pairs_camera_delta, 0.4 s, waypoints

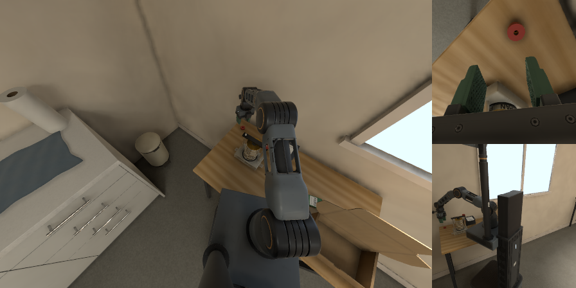R 166 -150 886, -1 54 84, 93 -30 20, 52. Base. Head 13 58. Camera 782, 0 -53 -85

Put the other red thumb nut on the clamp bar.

position x=+16 y=+17 z=+60 rotation rx=+0.3 ry=-6.9 rz=-11.5 | base forward=+0 left=+0 turn_left=+0.0
